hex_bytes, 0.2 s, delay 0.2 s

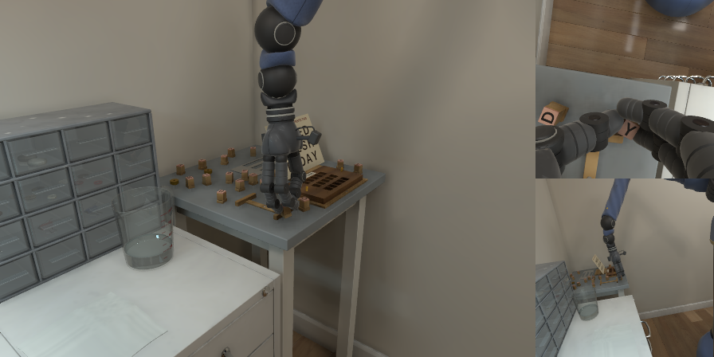R 42 358 779, 9 99 -15, -55 -7 -83, 0, tips 0 -13 175, 15 2 173, -15 18 179. Base. Camera 409, 0 36 93, 100 1 0

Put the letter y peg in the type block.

8357427AF85A818409FFF8007D081780081C809800822808800800800
